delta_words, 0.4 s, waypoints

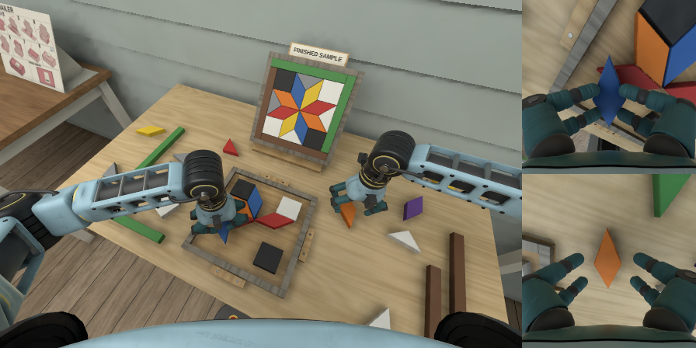R 246 534 266, 0 100 0, 99 0 -10, 61, tips 19 -39 122, 19 38 121, -19 38 122, -19 -39 121. L -99 525 210, -1 100 0, 97 1 24, 21, tips 19 18 108, 19 -18 109, -19 -18 109, -19 18 109. Base. Head 0 55. Camera 568, 0 82 57, 100 0 0

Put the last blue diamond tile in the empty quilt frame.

R right 0 open 1t500500500i500500500m500500500r500500500 L right 77 down 4 near 35 cw 15 close 15t500496498i500507496m500507496r500494496
